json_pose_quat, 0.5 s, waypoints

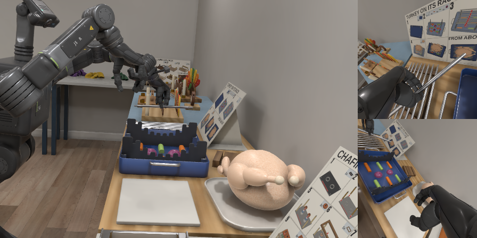R 422 -293 1183, 0 0 -100, 90 43 0, 32, tips 15 23 124, 23 71 125, 7 70 126, -10 40 66, -21 39 60. L 555 347 1018, 7 -11 -99, -63 -78 4, 7, tips 16 -35 124, 21 -57 125, 4 -56 126, -13 -54 122, -27 -52 109. Base. Camera 488 -1456 1349, 8 97 -21, 99 -6 8
{"right": {"position": [0.422, -0.293, 1.183], "rotation": [0.002, 0.536, 0.844, 0.000], "gripper": 0.032, "thumb": [0.015, 0.023, 0.124], "index": [0.023, 0.071, 0.125], "middle": [0.007, 0.070, 0.126], "ring": [-0.010, 0.040, 0.066], "little": [-0.021, 0.039, 0.060]}, "left": {"position": [0.555, 0.347, 1.018], "rotation": [0.039, 0.942, -0.330, 0.051], "gripper": 0.007, "thumb": [0.016, -0.035, 0.124], "index": [0.021, -0.057, 0.125], "middle": [0.004, -0.056, 0.126], "ring": [-0.013, -0.054, 0.122], "little": [-0.027, -0.052, 0.109]}, "base": [0.000, 0.000, 0.000]}

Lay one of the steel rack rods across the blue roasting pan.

{"right": {"position": [0.422, -0.293, 1.182], "thumb": [0.015, 0.024, 0.124], "little": [-0.021, 0.040, 0.060]}, "left": {"position": [0.568, 0.177, 1.018], "rotation": [-0.050, 0.812, -0.576, 0.076], "gripper": 0.000, "thumb": [0.015, -0.050, 0.119], "index": [0.020, -0.049, 0.123], "middle": [0.004, -0.053, 0.124], "ring": [-0.012, -0.052, 0.121]}}
